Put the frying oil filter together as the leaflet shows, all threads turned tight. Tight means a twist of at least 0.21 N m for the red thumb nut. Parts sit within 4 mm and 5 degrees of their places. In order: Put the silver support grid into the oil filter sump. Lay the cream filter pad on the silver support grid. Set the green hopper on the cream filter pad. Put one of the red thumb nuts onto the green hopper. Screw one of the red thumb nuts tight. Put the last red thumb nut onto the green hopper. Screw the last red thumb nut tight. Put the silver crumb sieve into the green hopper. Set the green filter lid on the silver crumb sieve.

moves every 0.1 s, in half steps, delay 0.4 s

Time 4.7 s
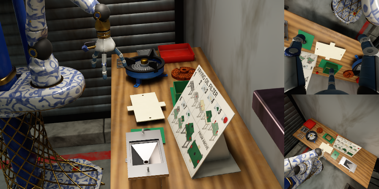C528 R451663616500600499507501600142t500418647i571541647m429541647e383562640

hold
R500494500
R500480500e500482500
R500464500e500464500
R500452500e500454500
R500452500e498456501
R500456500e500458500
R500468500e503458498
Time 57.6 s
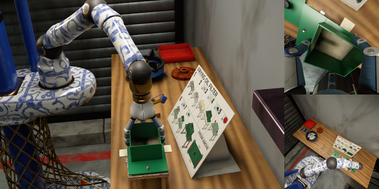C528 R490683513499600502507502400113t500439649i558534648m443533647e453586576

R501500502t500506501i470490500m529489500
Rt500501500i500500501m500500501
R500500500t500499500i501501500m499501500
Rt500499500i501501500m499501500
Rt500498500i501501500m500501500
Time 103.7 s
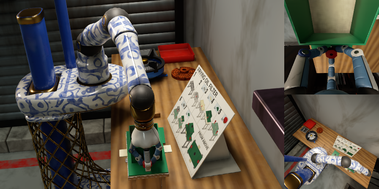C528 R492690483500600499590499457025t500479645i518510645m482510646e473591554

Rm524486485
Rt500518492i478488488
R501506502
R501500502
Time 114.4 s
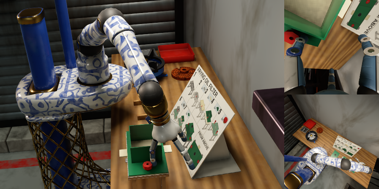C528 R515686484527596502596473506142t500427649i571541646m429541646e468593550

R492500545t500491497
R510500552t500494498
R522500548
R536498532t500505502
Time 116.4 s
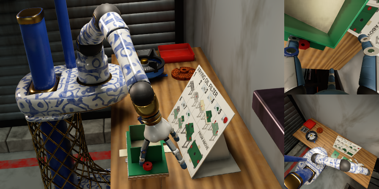C528 R510687489528596502596472507142t500409643i571541646m429541646e465586553

R480502451
R466502467t500493498
R458502485t500490497
R471500518t500489497
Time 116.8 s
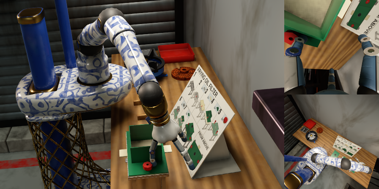C528 R515686484527596502596473506142t500427649i571541646m429541646e468592550

R491498543t500491497
R509498550t500495498
R518500545t500501500
R517500527t500505502
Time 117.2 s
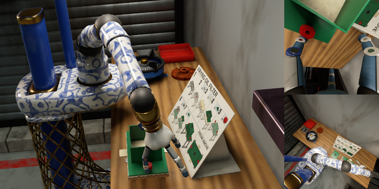C528 R509687480528596502596472507142t500422648i571541646m429541646e465594548

Rt500508503
Rt500509504
Rt500509504
R507498500t500510504
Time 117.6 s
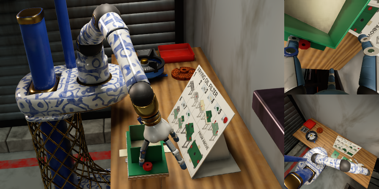C528 R510687489528596502596472507142t500410643i571541646m429541646e465586553

R523498503t500509504
R537498503t500509503
R531500481t500508503
R511502456t500502501
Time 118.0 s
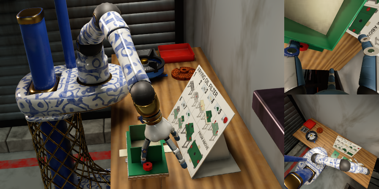C528 R510687490527596502596473506142t500415645i571541646m429541646e465586553

R492500449t500496499
R481500453t500493497
R467502464t500490496
R456504477t500489496
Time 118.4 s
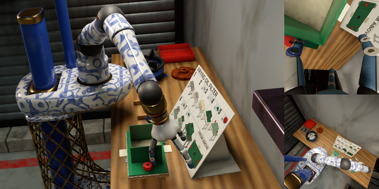C528 R516687486527596502596473506142t500425649i571541646m429541646e468591551

R460504499t500490496
R474502516t500498499
R499502522t500502501
R519502519
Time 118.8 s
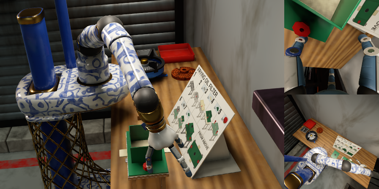C528 R511687479528596502596472507142t500421647i571541646m429541646e467595548

R530502519
R534502522
R537502527t500508503
R536500529t500515506
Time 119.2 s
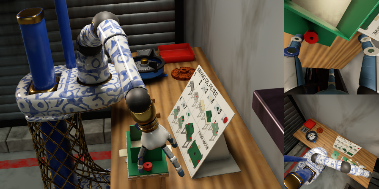C528 R508688482528596502596472507142t500415645i571541646m429541646e464592549

R531500528t500522510
R524498525t500529513
Rt500535515
Rt500539516
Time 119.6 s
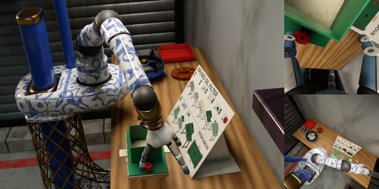C528 R512689485527596502596473508142t500399637i571541646m429541646e467591550

Rt500539514
Rt500526507
Rt500493498
Rt500481495
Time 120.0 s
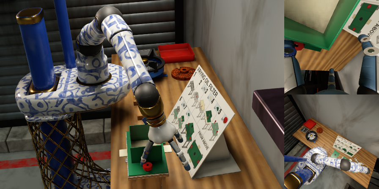C528 R513688490527596502596473505142t500406640i571541646m429541646e467589552

R500498500t500480495
R497498499t500489497
Rt500494498
R496498500t500494498
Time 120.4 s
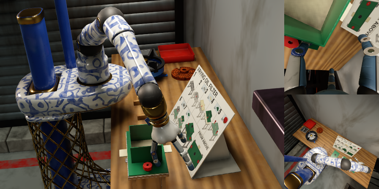C528 R515688488528596502596472506140t500429650i571541646m429541646e468589552

Rt500493497
Rt500492497
R495498503t500492496
R489496513t500491496
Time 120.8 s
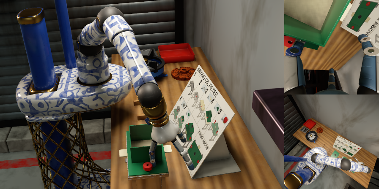C528 R515688488528596502596472507142t500423648i571541646m429541646e468589552

R477496521t500491496
R456496512t500492497
R446498488t500498499
R458500450t500503502
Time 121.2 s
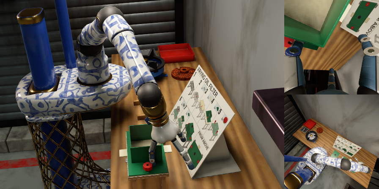C528 R515688490528596502596472507142t500420647i571541646m429541646e467588553

R483504433t500505502
R511504463t500504502
R531500500
R537498519
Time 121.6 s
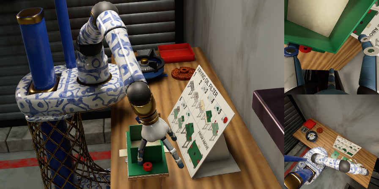C528 R506687487528596502596472507142t500414644i571541646m429541646e463587551

R537500522
R536500525t500509504
R534498529t500516507
R527498526t500523510
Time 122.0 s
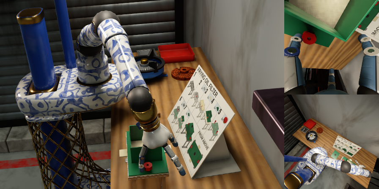C528 R509688483527596502596473507142t500412644i571541646m429541646e464591549

R523496519t500529513
R521496511t500533514
Rt500535514
Rt500533511
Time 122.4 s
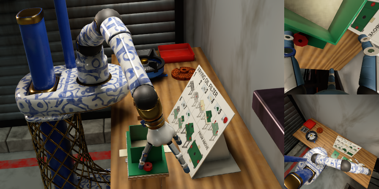C528 R512688487527596502596473507142t500399637i571541646m429541646e466590551

Rt500510503
Rt500489497
Rt500483495
R496500509t500486496
